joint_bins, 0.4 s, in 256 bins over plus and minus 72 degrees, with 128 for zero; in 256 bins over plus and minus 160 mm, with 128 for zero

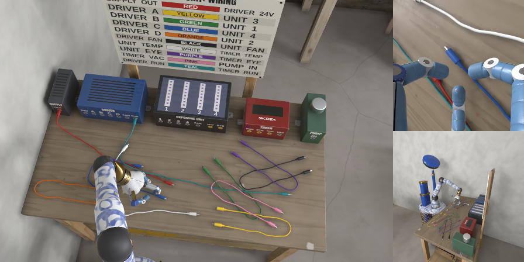R joints -12 19 12 106 -35 77 -47, 445 13 35, -5 -57 -82, 7 82 -57, 28, tips 0 -22 133, 19 11 133, -19 11 132. Torso joints 367. Base. Camera 62 -193 1478, 41 5 -91, 12 -99 0

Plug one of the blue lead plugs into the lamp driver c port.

131 143 123 101 131 140 126 51 128 128 128 128 128 128 128 128 128 128 128 128 128
